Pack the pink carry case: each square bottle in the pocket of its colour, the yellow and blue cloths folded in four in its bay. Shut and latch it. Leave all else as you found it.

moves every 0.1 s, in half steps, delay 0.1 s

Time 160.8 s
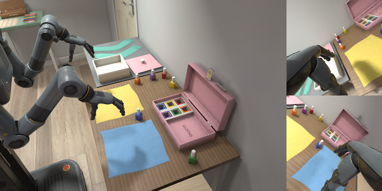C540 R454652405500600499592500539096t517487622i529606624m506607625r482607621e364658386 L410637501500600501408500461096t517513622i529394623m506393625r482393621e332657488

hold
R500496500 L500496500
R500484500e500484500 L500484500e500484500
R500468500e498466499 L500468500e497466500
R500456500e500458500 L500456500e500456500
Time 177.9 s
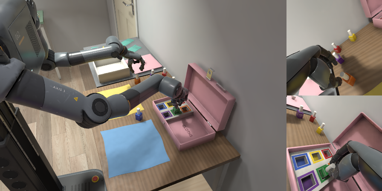C540 R534677442502600508557493582007t516532623i525559625m506553624r486543556e456607361 L482673520507600503407508464036t517480623i526427624m506427625r487460566e372628480

R500510500
R500510500t502505499i500495498m500498499r500500501
R500510500t502504499i500496498r500499502
R500498500t502506499i500495498
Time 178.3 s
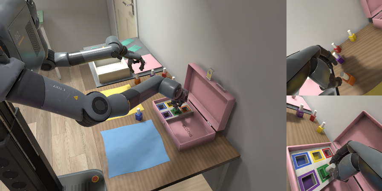C540 R534678442502600508557493582007t516532623i525559625m506552624r486543557e456607362 L482673520507600503407508464036t517480623i526427624m506427625r487460566e372628480

hold
hold
hold
R498500499
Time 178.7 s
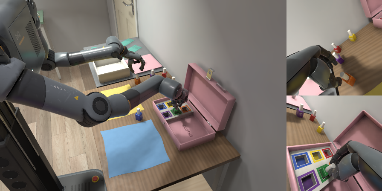C540 R534678442502600507557493582007t517532623i525559625m506552624r487542558e456607362 L483673520507600503407508464036t517480623i526427624m506427625r487460566e372628480

hold
Rt501503499i500497499 L500506497t500495500i500504500m500505500
Rt500501500i500499500m500499500 L501522490
Rt500499500i500501500m500501500 L500534487i500504500m500505500
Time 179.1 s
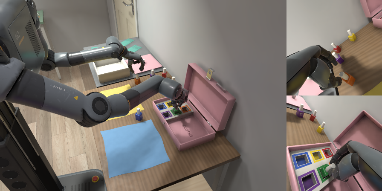C540 R534678442502600508557493582007t517532623i525559625m506552624r487542558e456607362 L482674520507600503407508464032t517478623i526429624m506430625r487460566e372628480

R500498500t500498500i500502500m500502500 L501536490t500497500i500504500m500505500
Rt500498500i500502500m500503500 L500528494t500497500i500504500m500505500
R500498500t500497500i500503500m500504500 L498518499i500504500m500505500
R498490499t500493500i501507500m500512500r500499503 L500512500t500497500i500504500m500505500
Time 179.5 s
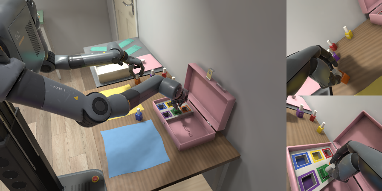C540 R534678442502600508557493582013t516529624i525562625m506555624r487542558e456607362 L483681518507600503407508464021t517473623i525435624m506437625r487460566e373629478

R498474499t500489500i501512500m500517501r500499505 Lt500497500i500504500m500505500
R495458490498502499500t500492500i501509500m500516501r500499506 Lt500497500i500504500m500505500
R487444475500506500500t500496500r500499505 Lt500496500i500504500m500505500
R472448450499512502500 Lt500496500i500504500m500505500
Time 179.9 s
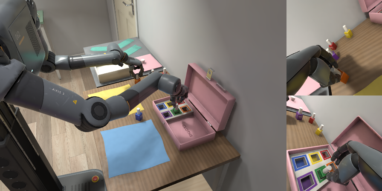C540 R532669440502600507559493581036t516520624i526572625m506572625r487540564e455610355 L483682518507600503407508464012t517470623i525439624m506443625r487460566e373629478

R454472418497520503500r500500502 Lt500501500i500505500m500505500
R441494400497526503500 Li500505500m500500499
R438502391497528503500 Li500505500
R437504393497528503500 Lt500498500i500501500m500502499
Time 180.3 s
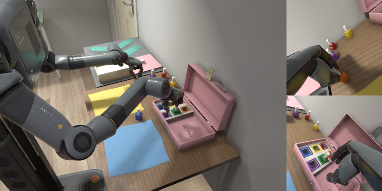C540 R522665423503600505570494571037t516520624i526573625m506573625r487540566e446617339 L483682518507600503407508464011t517472624i524443625m506445625r487460566e373629478

R437506393496528502500 Lt500493499i500501499m500504499
R438506391495528503500 Lt500491498i500501499m500505499r500500497
R438506391496528505500 Lt501493498
R439506393497528503500 Lt501493498i500503499r500500497
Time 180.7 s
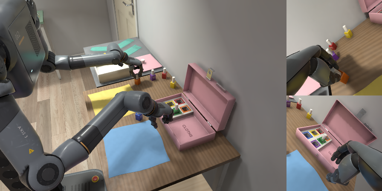C540 R508666399502600503584497554037t516520624i526573625m506573625r487540566e427622322 L483682518507600503407508464009t517470624i524443625m506445625r487459565e373629478

R440504395497528503500 Lt501492498m500505498r500500497
R446504409496524505500 Lr500500497
R462504433496518502500 Lm500504498
R477504459496510502500 Lr500500497
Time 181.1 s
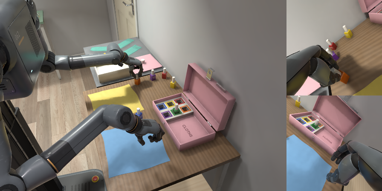C540 R495666376501600501593499536037t516520624i526573625m506573625r487540566e405621308 L483682518507600503407508464009t517470623i524443625m506446625r487459561e373629478

R490504484499504502500
L500500500
Lr500499498
hold
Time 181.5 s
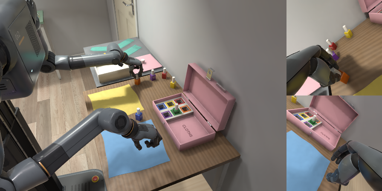C540 R494667374501600500594499534037t516520624i526573625m506573625r487540566e403620307 L483682518507600503407508464009t517470623i524443625m506446624r487459558e373629477

L500490500
L500468500
L501442498
L504422495
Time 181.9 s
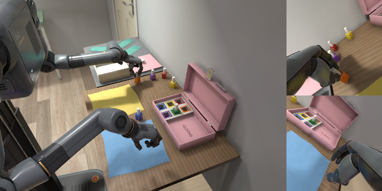C540 R494667374501600500594499534037t516520624i526573625m506573625r487540566e403620307 L483677518507600503407508464009t517470623i524443625m506446624r487458557e373629478

L516416485500502500500t500492498i500504498m500505498r500499500
L534422463500508500500t500491498
L554442443500514500500t500490498i500504499m500506498r500499499
L572470425499520502500i500504499m500506497
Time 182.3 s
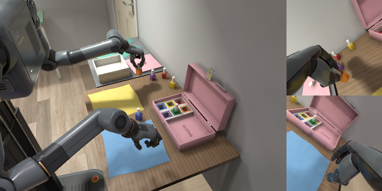C540 R494667374501600500594499534037t516520624i526573625m506573625r487540566e403620308 L489659510508600503405509469008t517470624i524444624m506446625r486457557e377628481

L581490412499522502500
L584498409500522500500t500493498i500503499m500504498
L582498410500522500500t500492498m500505498
L582498410500522500500t500490497i500504498
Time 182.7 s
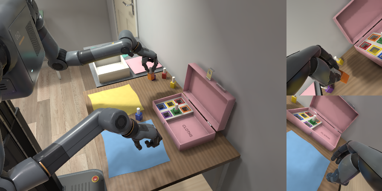C540 R494667374501600500594499534037t516520624i526573625m506573625r487540566e403620307 L508658491507600501401507486008t517470624i524444624m506446625r486457556e393628479

L581500409498520499500t501489497m500506497
L582500407498520499500
L584498409500522497500
L584498409500522497500e580466495
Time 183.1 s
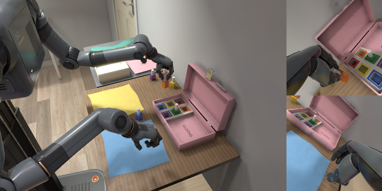C540 R494667374501600500594499534037t516520624i526573625m506573625r487540566e403620307 L526658470507600500400507502008t517469624i524444624m506446625r486457556e410624475

L580502410498520499500e580458495
L577508416498520499500e582452491
L565522427498518499500e570452489
L543542453498510499500e549464489
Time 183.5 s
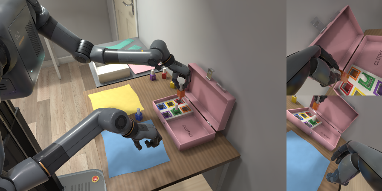C540 R494667374501600500594499534037t516520624i526573625m506573625r487540566e403620307 L542659453507600499402507516008t517469624i524444624m506446625r486457556e424616474

L524554476498504499500e529478488
L508552491e515488495
L501538498e507494501
L499520504e502498501
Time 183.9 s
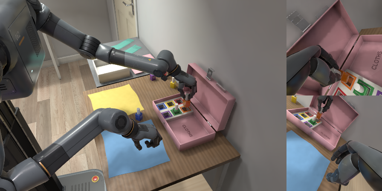C540 R494667374501600500594499534037t516520624i526573625m506573625r487540566e403620307 L546671448507600499402507519008t517469624i524444624m506446625r486457556e433609471

Lt500491497i500503499
Lt500493498i500502500m500505498
L498500499
hold
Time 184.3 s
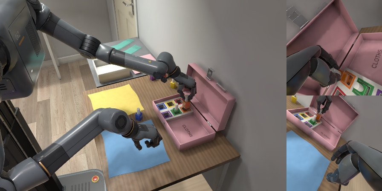C540 R494667374501600500594499534037t516520624i526573625m506573625r487540566e403620307 L546672449507600498402508519008t517470623i524443624m506446625r486457556e433609471

Li500503499r500500501
L500502497503506497500
L497506495505510497500
L494506495504510498500
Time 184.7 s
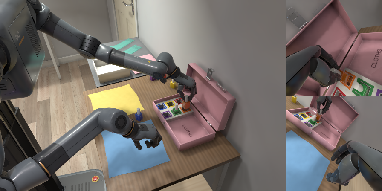C540 R494667374501600500594499534037t516520624i526573625m506573625r487540566e403620307 L546672448509600500403508523008t517470623i524444624m506446625r486457557e433610471

L497506495504510498500
L500508497
L498510499500502500500
L498510499
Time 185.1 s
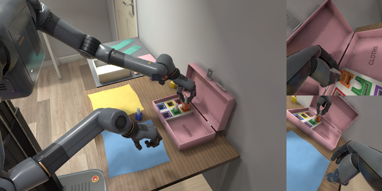C540 R494667374501600500594499534037t516520624i526573625m506573625r487540566e403620307 L546674447509600502404509528008t517470623i524444624m506446625r486457557e433609471

L500508500
L500508500
L499510502
L500510500
